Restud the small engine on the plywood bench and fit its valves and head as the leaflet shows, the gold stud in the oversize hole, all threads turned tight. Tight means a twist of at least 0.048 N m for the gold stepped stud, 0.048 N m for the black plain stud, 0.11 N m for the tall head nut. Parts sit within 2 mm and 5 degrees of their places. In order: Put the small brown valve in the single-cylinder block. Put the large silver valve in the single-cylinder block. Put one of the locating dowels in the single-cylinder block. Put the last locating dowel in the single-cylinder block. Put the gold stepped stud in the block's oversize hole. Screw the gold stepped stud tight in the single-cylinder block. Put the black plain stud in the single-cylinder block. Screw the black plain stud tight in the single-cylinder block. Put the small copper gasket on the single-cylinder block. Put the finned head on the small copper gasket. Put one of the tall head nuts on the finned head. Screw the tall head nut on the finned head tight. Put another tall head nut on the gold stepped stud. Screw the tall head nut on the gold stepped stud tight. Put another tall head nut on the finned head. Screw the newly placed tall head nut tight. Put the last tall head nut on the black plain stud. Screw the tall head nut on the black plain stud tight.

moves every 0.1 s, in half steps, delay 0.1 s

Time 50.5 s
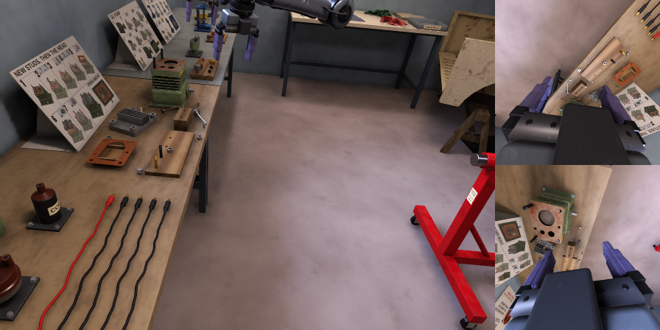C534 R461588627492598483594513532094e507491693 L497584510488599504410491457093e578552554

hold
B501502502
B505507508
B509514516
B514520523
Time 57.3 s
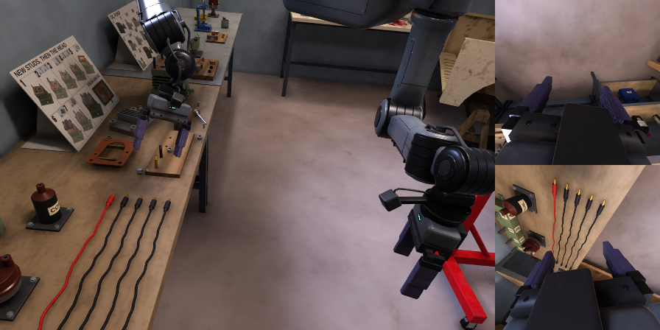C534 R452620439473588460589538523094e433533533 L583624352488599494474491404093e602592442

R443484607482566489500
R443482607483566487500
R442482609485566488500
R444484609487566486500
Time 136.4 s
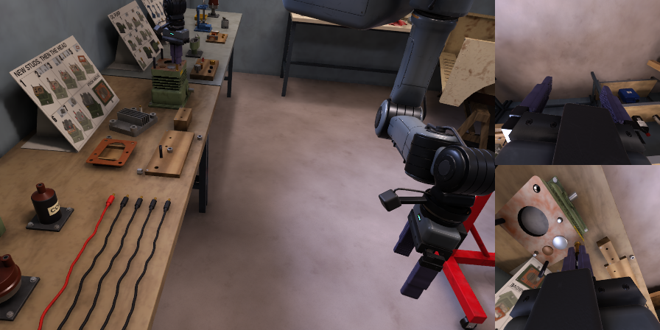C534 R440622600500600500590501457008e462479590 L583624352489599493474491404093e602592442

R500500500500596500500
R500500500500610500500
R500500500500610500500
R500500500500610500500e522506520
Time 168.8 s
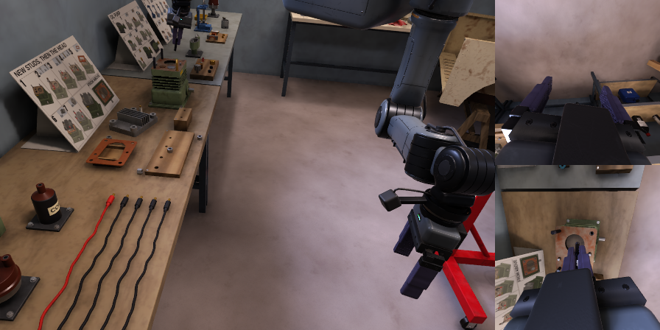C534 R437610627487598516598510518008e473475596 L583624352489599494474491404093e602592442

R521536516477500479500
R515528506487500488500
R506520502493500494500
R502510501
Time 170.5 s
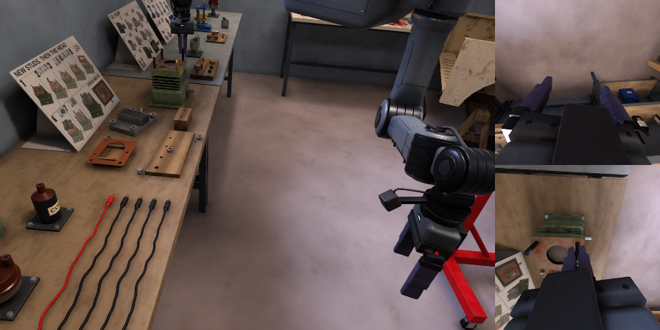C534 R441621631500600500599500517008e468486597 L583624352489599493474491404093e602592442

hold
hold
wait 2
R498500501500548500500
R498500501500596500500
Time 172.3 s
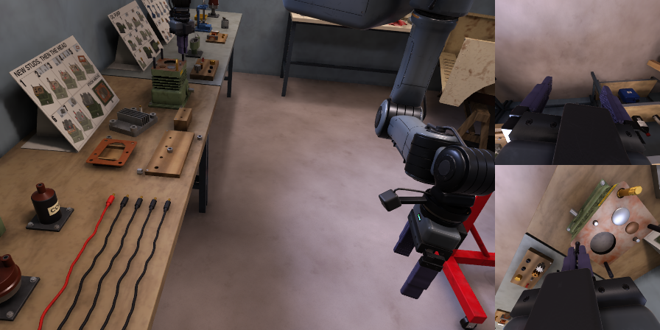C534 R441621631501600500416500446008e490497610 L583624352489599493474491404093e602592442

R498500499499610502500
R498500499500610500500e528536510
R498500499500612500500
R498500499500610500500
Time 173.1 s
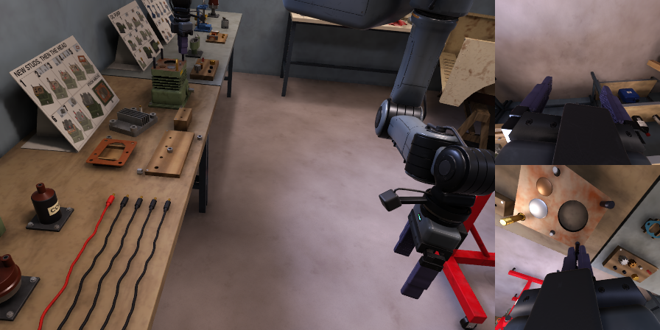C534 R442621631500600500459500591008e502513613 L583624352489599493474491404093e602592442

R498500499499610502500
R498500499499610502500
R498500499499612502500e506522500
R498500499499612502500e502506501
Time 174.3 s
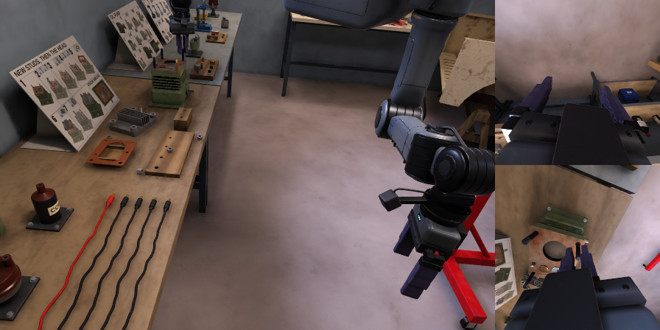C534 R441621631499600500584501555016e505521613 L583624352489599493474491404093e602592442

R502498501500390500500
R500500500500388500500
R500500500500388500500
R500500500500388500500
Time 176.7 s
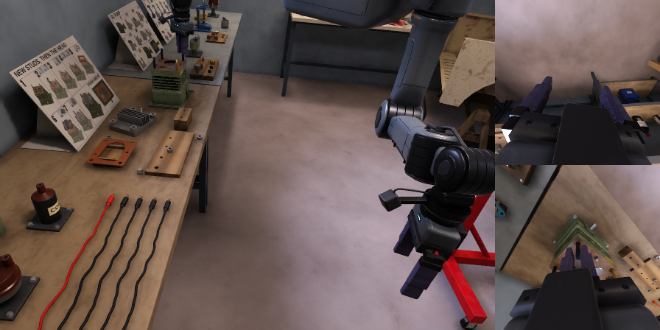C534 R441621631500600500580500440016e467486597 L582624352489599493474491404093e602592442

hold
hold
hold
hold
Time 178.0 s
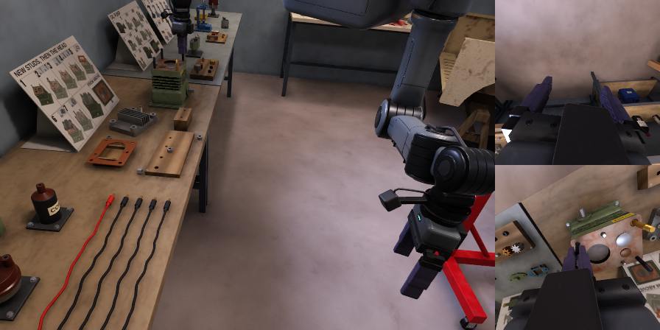C534 R441621631501600500454500411008e478489604 L583624352489599494474491404093e602592442

R498500499500610500500
R498500499500608500500
R498500499499608502500e539522519
R498500499500608500500
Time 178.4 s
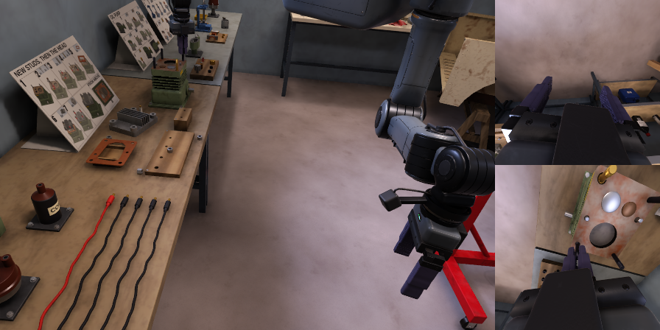C534 R441621631500600500403500476008e486494608 L583624352489599493474491404093e602592442

R498500499500610500500
R498498499500610500500e539534517
R498498499500608500500
R498500499500608500500
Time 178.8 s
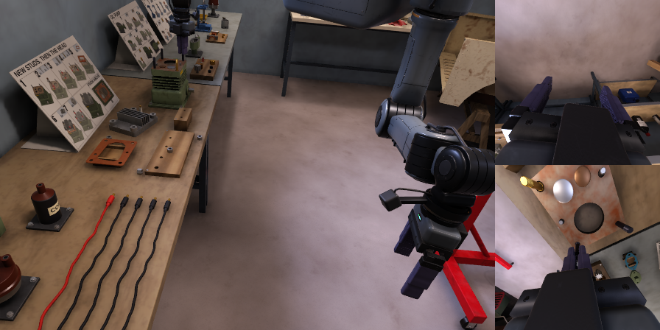C534 R442621631500600500418500557008e494501612 L583624352489599493474491404093e602591442

R498498499500610500500
R498498499499610502500
R496498499499608502500
R496498501500608500500
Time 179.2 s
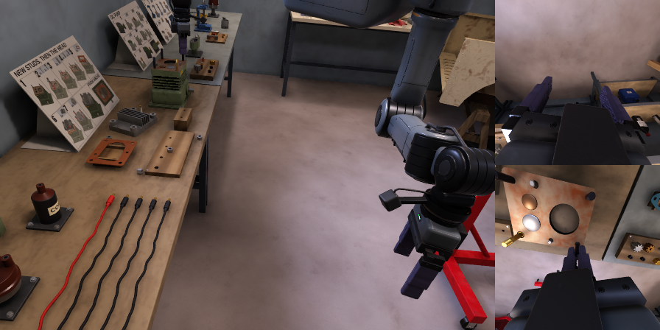C534 R442621631500600500488500599008e499509613 L583624352489599493474491404093e602592442

R496498501500610500500
R496498501499610502500e525544500
R498498501499608502500
R498498501499608502500
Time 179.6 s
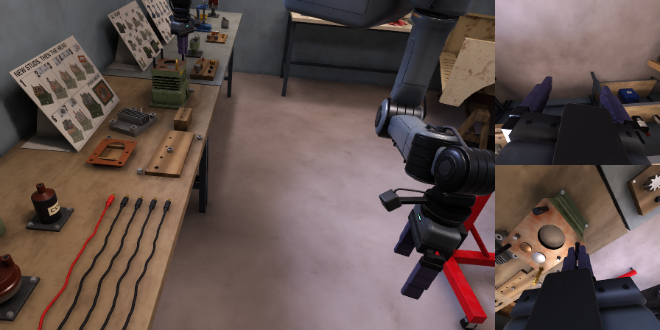C534 R442621631500600500567500574008e504518613 L583624352489599493474491404093e602592442

R498498501502610501500
R498498501502602501510
R498498501499562502508
R498498501499520502500
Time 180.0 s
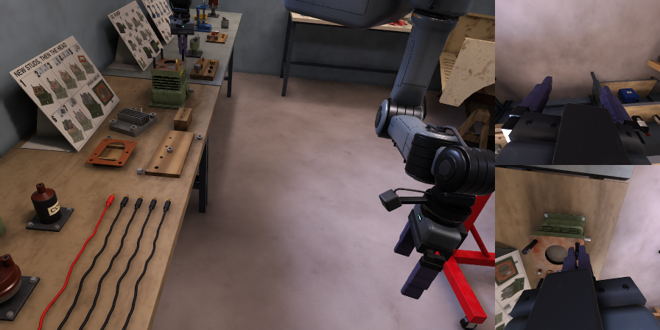C534 R441621631500600500599500515008e506524612 L583624352489599493474491404093e602592442

hold
hold
hold
R500502500500492500500
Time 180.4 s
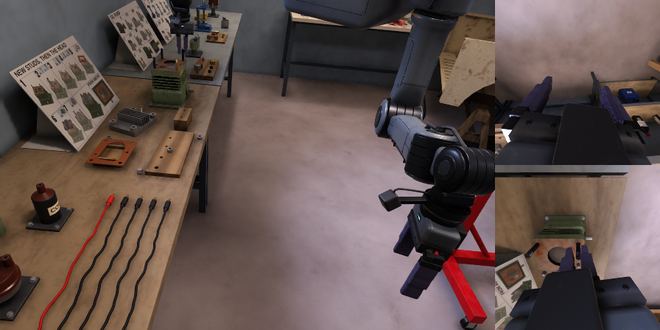C534 R441621631500600500599500513016e506524612 L583624352489599493474491404093e602592442

R500500500500452500500
R500500500500408500500
R500500500500390500500e486468505
R500500500500388500500
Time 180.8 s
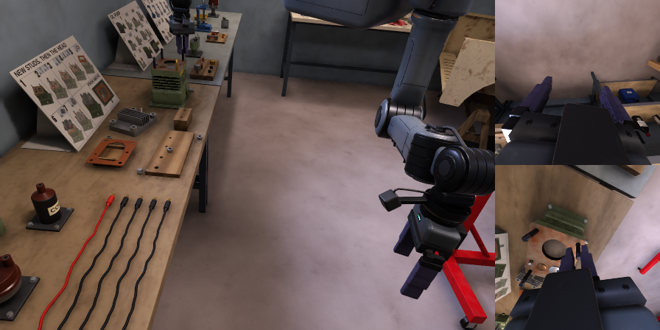C534 R441621631500600500575500566016e504519613 L582624352489599494474491404093e602592442

R500500500500388500500
R500500500500388500500
R500498500500388500500
R502498501500388500500
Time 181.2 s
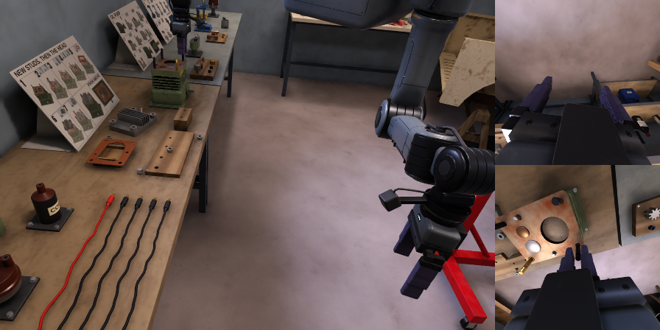C534 R441621631500600500497500600016e500509613 L583624352489599494474491404093e602592442

R500500500500388500500e480464499
R500500500500388500500
R500500500500388500500
R500500500500388500500
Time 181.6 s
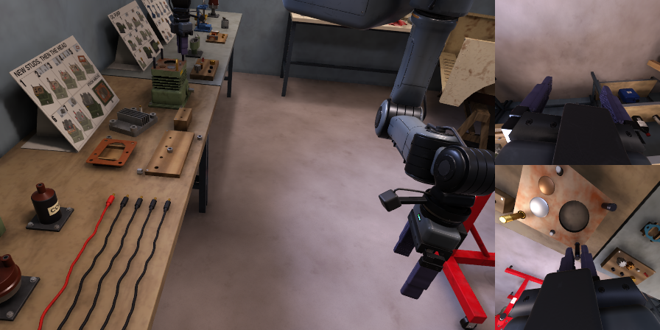C534 R441621631500600500422500562016e494501611 L583624352489599494474491404093e602592442

R500500500500388500500
R500500500499388502500e474472489
R500500500499388502500
R500500500500388500500
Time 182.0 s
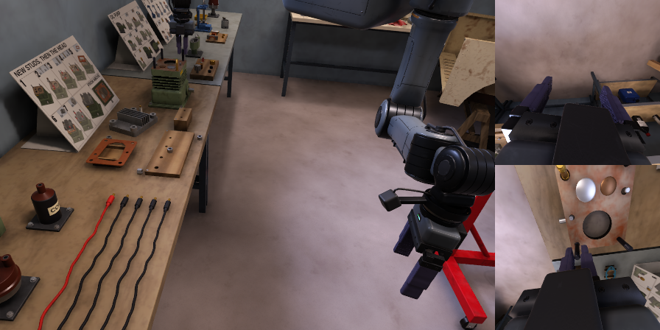C534 R441621631500600500402500480016e487494609 L583624352489599494474491404093e602592442

R498500499500388500500e467478483
R498498499500388500500
R500500500500388500500
R502500501500388500500
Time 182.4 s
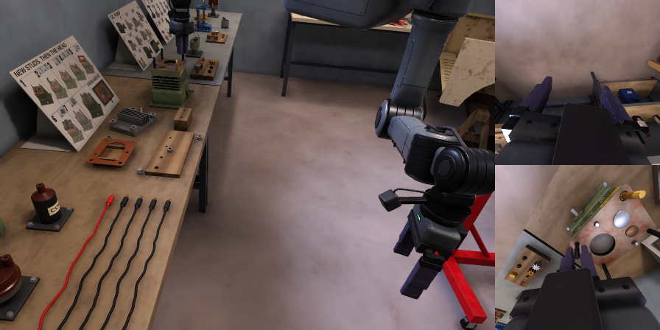C534 R441621631501600500453500412016e478489604 L583624352489599494474491404093e602592442

R500500500500388500500e474486483
R499500502500388500500
R500500500499388502500
R500500500500396500484
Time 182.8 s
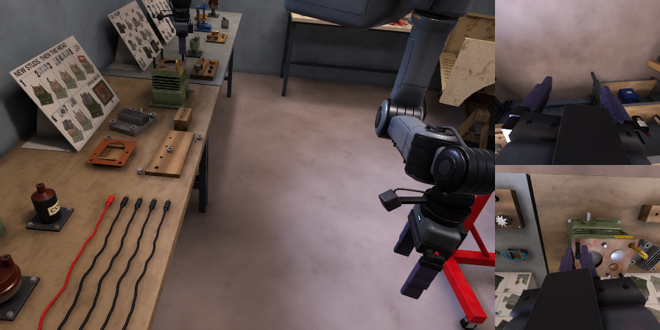C534 R441621631500600500537500407016e472487600 L583624352489599493474491404093e602592442

R500500500500438500500
R500500500500480500500
hold
hold
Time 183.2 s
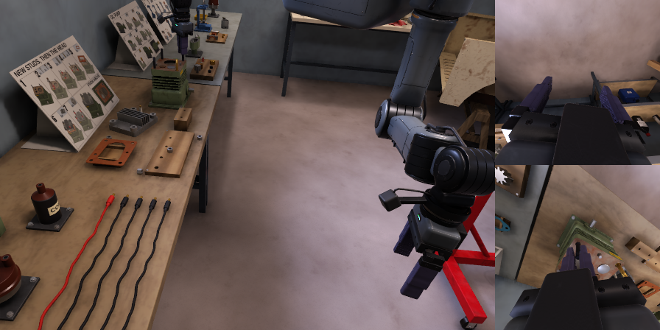C534 R441621631500600501562500421009e469486598 L583624352489599493474491404093e602592442

hold
hold
hold
R498500501500550500500e519504513
R498500501500598500500
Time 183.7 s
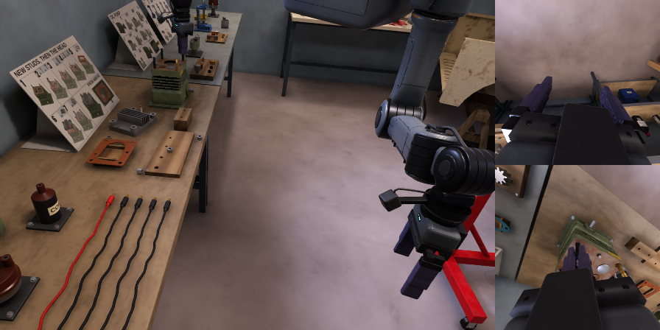C534 R441621631501600500548500412008e471487599 L583624352489599493474491404093e602592442

R498500501499614502500
R498500501499616502500
R498500499502616501500e536514522
R498500499502616501500
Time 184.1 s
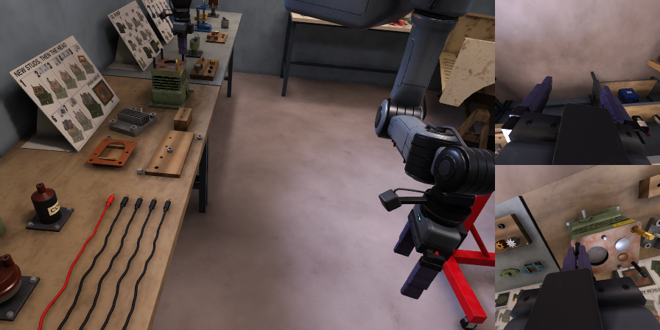C534 R441621631501600500463501407008e478489604 L583624352489599493474491404093e602592442

R498500499499616502500
R498500499499616502500
R498500499500614500500e538528520
R498500499500614500500
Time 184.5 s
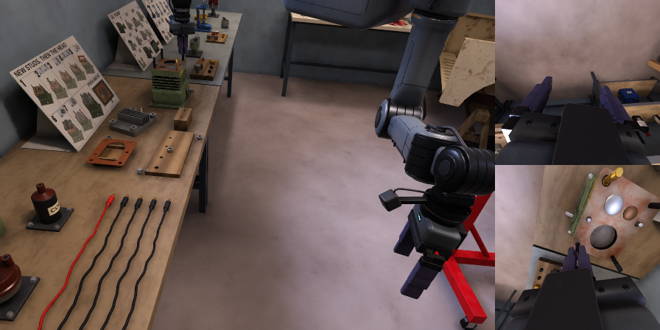C534 R441621631501600500404501471008e486494608 L583624352489599493474491404093e602592442

R498500499502614501500
R498500499500616500500
R498500499499616502500
R498500499500614500500e532540511
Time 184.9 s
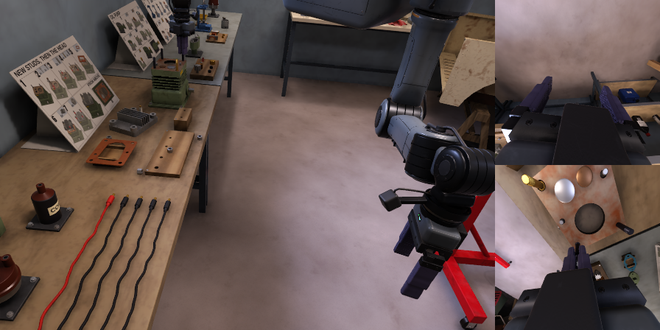C534 R441621631500600500417500556008e493500611 L583624352489599493474491404093e602592442

R498500499500614500500
R498500499499614502500
R498500501499614502500
R498500501500614500500
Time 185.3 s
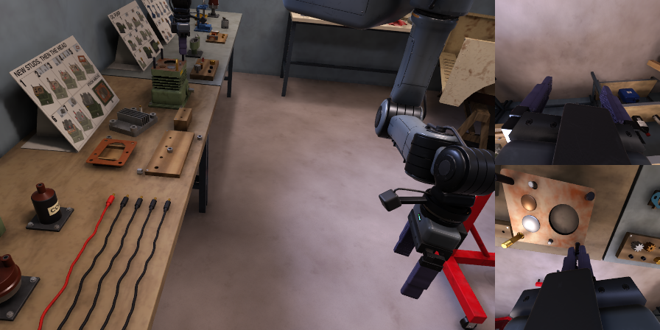C534 R442621631500600500491500600008e499509613 L583624352489599493474491404093e602592442

R498500501499614502500
R498500501499614502500e525548500
R498500501500616500500
R498500501500616500500
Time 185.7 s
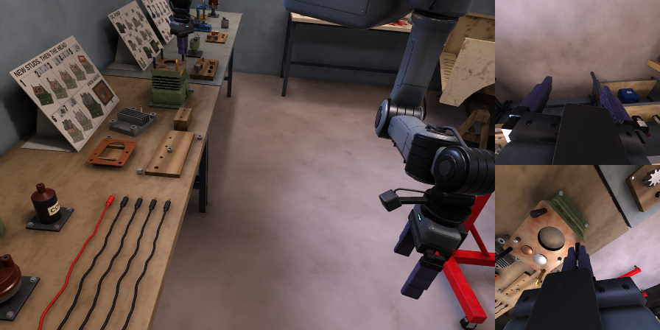C534 R441621631500600500572500570008e504519613 L583624352489599493474491404093e602592442

R498500501501614502500
R498500501501606502510
R498500501499566502508
R498500501500522500500
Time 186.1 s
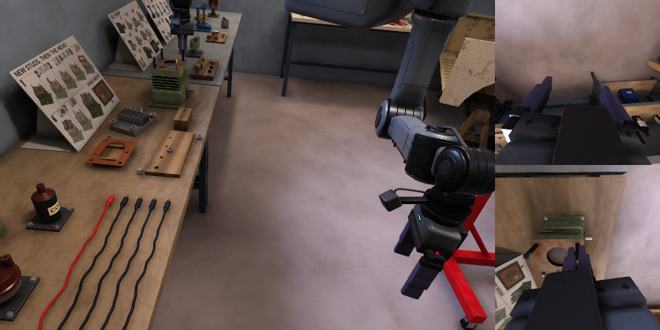C534 R441622631500600500600500504008e506525612 L583624352489599493474491404093e602592442

hold
hold
hold
R501500498500490500500
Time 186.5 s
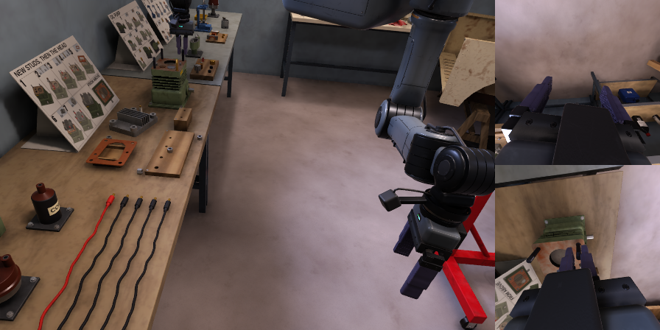C534 R441622631500600500600500503016e506526612 L583624352489599493474491404093e602592442

R500500500500450500500
R500500500500408500500
R500498500500392500500e493468504
R500498500500390500500
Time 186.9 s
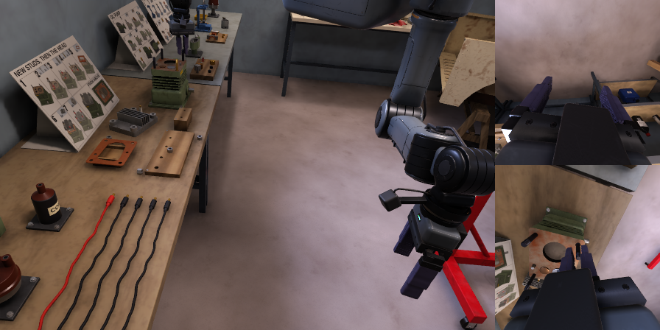C534 R441621631500600500582500558016e505520613 L582624352489599494474491404093e602592442

R500500500500388500500
R500500500500386500500
R500500500498388499500
R500500500498388499500
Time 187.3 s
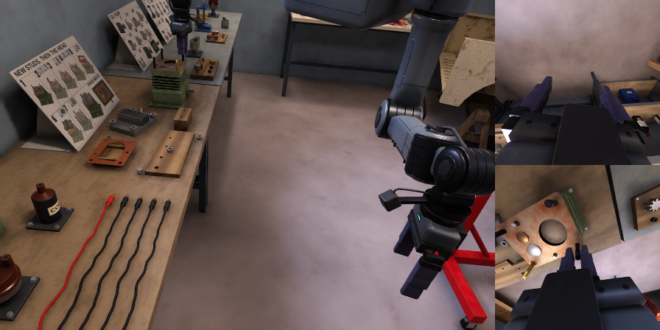C534 R441622631500600500508500600016e500511613 L583624352489599494474491404093e602592442

R500500500500388500500
R500500500500388500500e478466496
R500500500499388502500
R500500500499388502500
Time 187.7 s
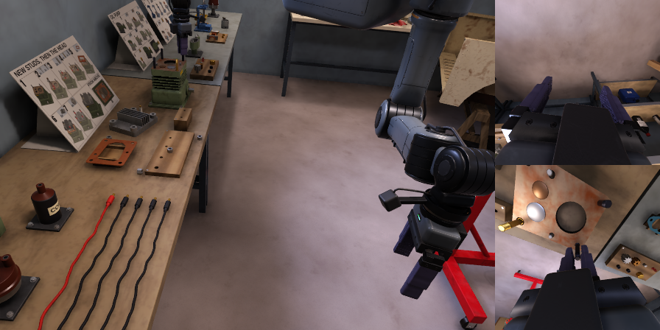C534 R441622631500600500429500570016e495503612 L583624352489599494474491404093e602592442

R500498500500388500500
R500498500500388500500
R500500500500388500500e470474488
R500500500500388500500
